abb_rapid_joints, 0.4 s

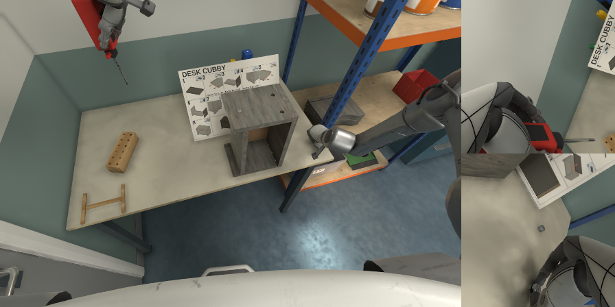R joints 66 52 -137 71 -20 -27 129, 655 -435 807, 11 -36 -93, 96 29 0, 2, tips 18 38 122, 19 64 124, 7 47 74, -11 44 66. L joints 120 57 -110 97 -105 75 -129, 664 238 1304, 1 53 -85, -100 5 2, 35, tips 14 -24 134, 25 -76 136, 6 -76 135, -11 -75 131. Torso joints 886. Base. Head -5 56. Camera 128 -7 1573, 55 -5 -83, -9 -100 0
T_ROB_R: MoveAbsJ [66.5,51.6,-136.6,71.5,-20.3,-27.1,129.4], vmax, fine, tool0;
T_ROB_R: g_MoveTo 1.5;
T_ROB_R: Set_thumb [17.6,37.8,122.1];
T_ROB_R: Set_index [18.9,64.2,123.6];
T_ROB_R: Set_middle [6.8,46.7,73.5];
T_ROB_R: Set_ring [-10.5,43.7,65.9];
T_ROB_L: MoveAbsJ [119.7,57.1,-109.8,96.8,-105.5,74.8,-129.5], vmax, fine, tool0;
T_ROB_L: g_MoveTo 35.3;
T_ROB_L: Set_thumb [14.3,-24.2,133.6];
T_ROB_L: Set_index [24.8,-75.7,135.7];
T_ROB_L: Set_middle [5.9,-75.6,134.7];
T_ROB_L: Set_ring [-10.7,-75.2,131.0];
Set_torso [886.5];
Set_base [0.0,0.0,0.0];
Set_head [-5.1,55.9];

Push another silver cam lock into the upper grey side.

T_ROB_R: MoveAbsJ [67.3,54.0,-134.7,75.2,-17.1,-28.1,124.2], vmax, fine, tool0;
T_ROB_R: g_MoveTo 0.0;
T_ROB_R: Set_thumb [17.5,42.5,120.7];
T_ROB_R: Set_index [18.9,60.4,121.7];
T_ROB_R: Set_middle [6.8,47.7,70.1];
T_ROB_R: Set_ring [-10.5,44.7,62.4];
T_ROB_L: MoveAbsJ [119.8,57.0,-109.8,96.9,-105.5,74.9,-129.4], vmax, fine, tool0;
T_ROB_L: g_MoveTo 20.3;
T_ROB_L: Set_thumb [30.3,-75.1,108.6];
T_ROB_L: Set_index [21.8,-44.7,123.7];
T_ROB_L: Set_middle [6.4,-59.7,127.8];
T_ROB_L: Set_ring [-10.8,-67.6,129.0];
Set_torso [887.4];
Set_base [0.0,-0.1,0.0];
